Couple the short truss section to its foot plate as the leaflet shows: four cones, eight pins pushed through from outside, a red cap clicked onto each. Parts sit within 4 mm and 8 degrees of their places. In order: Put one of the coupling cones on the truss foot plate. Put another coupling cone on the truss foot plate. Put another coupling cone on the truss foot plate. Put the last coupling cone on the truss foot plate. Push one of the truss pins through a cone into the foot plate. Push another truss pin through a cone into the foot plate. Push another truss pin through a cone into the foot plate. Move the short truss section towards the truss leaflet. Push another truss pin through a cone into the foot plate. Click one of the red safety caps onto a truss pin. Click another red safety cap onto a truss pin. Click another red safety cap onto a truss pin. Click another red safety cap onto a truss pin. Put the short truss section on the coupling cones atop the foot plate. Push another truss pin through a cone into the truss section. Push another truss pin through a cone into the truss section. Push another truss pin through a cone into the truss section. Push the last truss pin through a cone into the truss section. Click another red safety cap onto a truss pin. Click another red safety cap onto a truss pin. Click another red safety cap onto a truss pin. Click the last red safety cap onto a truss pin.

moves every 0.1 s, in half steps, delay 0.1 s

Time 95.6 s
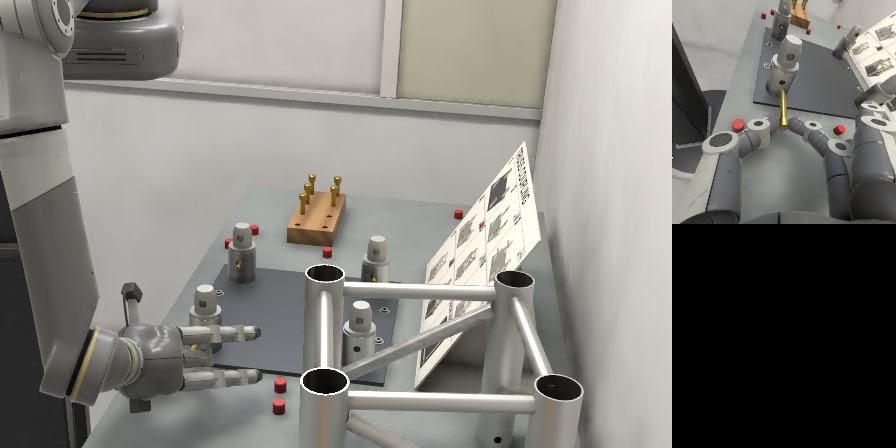C524 R451678528529550581595475481009t500482675i530605672m500514677r470602674e412553506

hold
hold
R499500502
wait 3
R501498503501500498500
R502498505503498499500
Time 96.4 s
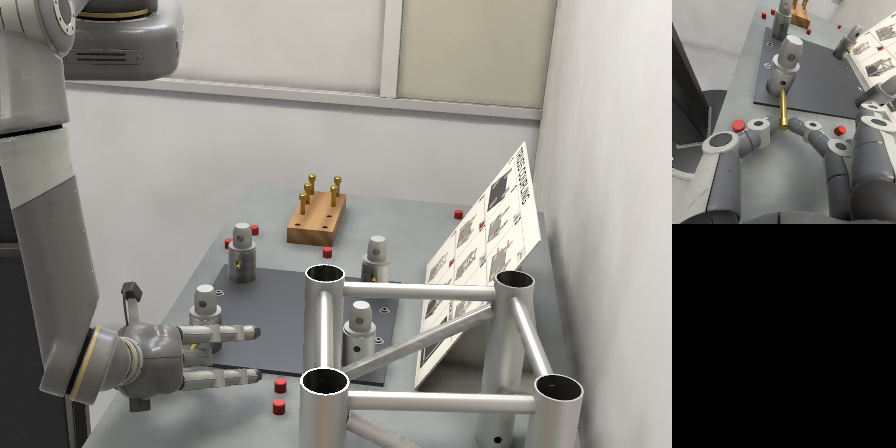C524 R450678528529550581595475481009t500482675i530605672m500514677r470602673e412552506

R501498510503498499500
R500500512503500499500
R500500512
R501498510
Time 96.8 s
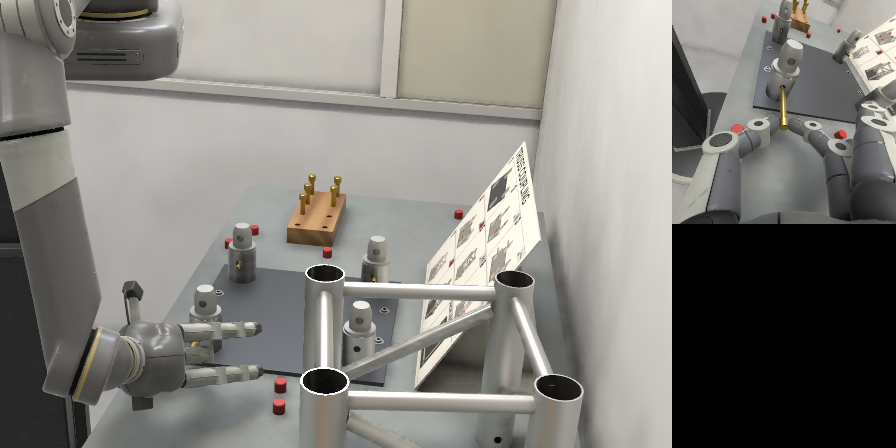C524 R451678531529549582595474482009t500482675i530605672m500514677r470602673e412553506

R501498510
R501500510
R501500510
R503498511
